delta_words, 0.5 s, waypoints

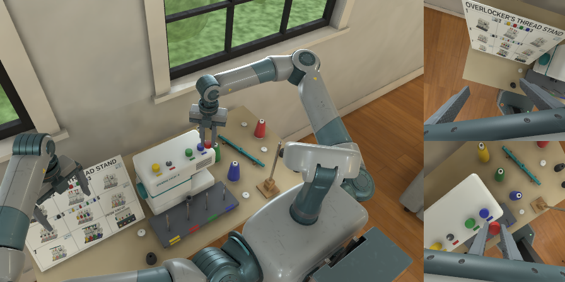R 9 880 832, 1 100 0, 98 -1 -18, 29. L -396 807 492, -1 100 0, 53 0 85, 128. Base. Camera 1204, 2 72 69, 100 -3 0

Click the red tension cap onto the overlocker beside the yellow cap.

R left 134 down 4 near 44 cw 1 close 29 L right 0 tipaway 0 B500500500
